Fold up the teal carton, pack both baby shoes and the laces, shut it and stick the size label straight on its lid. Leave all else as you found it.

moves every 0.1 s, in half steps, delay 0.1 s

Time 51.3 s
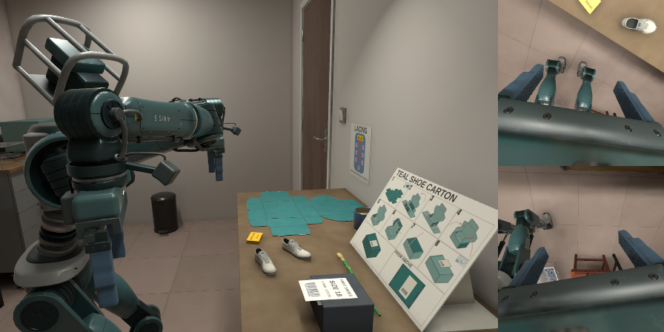C513 R453560346500600500529500404110e474515417 L472564496500600500530500404110e432513560

hold
R500494500 L500494500
R500482500e500482500 L500482500e500482500
R500468500e500468500 L500468500e500468500
R500466500e500464500 L500466500e500464500
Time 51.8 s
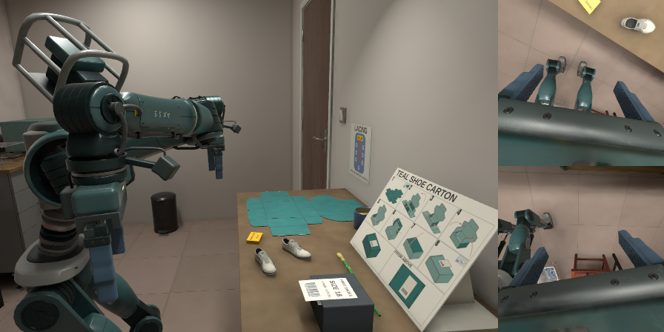C513 R453556346500600500529500404110e474512417 L472560496500600499530500405110e432509560

R500478500e500476500 L500480500e500476500
L500492500
hold
hold
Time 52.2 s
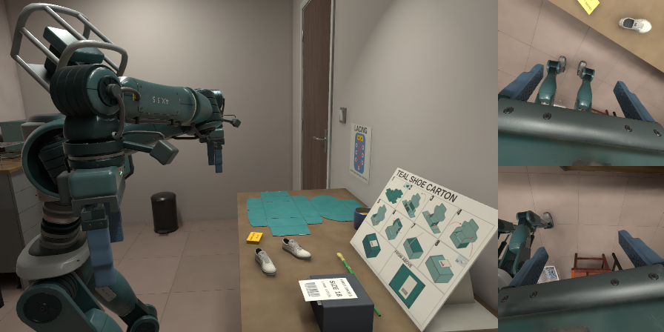C513 R453553346500600500529500404110e474509417 L472558496500600500530500404110e432506560

hold
hold
R486490475485500507470 L508508523496502499470
R469476444468502514500 L514516549493502500500
R449450416450504523500 L521530581488502499500
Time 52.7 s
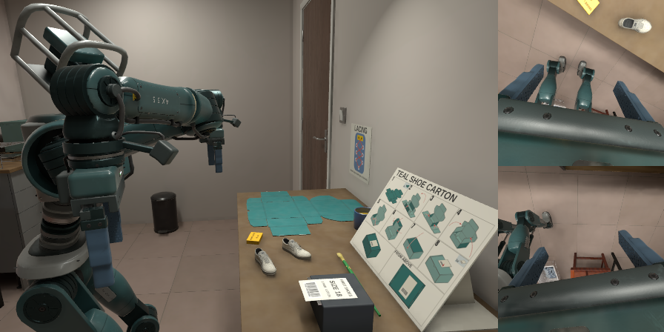C513 R451552342497600493529494405102e475511417 L473559499500600498529498404101e431509565

R439428399438504530500 L522538601487504498500
R436406399433504536500 L516548614490502498500
R441390410432502538500 L507550615492502497500e448538574
R446376423432502538500 L498552614495500497500e442532569
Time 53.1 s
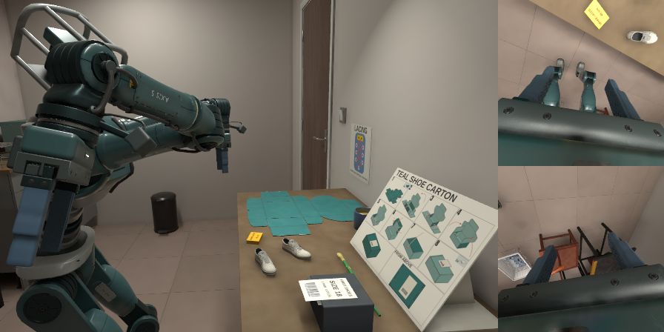C513 R438535322475584453532461414080e477519413 L477567520501599490527490404080e421517581

R453364438435502537500 L491554614e440530561
R463356455438502537500 L482554612501498498500e441532554
R475352470439502538500 L475554612503498500500e436528550
R485348487439502538500 L468552612504498501500e435524545
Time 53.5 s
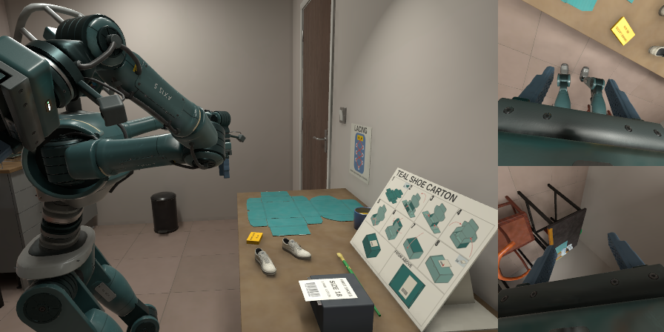C513 R429507311456546423545437437080e477527409 L475578544503599488528488405080e408524593

R494346501441500539500 L461550607506496502500e434520539
R505346518441500539500 L465540588508498503500
R513350531444502539500 L472528564506498502500
R523354543445502537500 L484514533504500501500
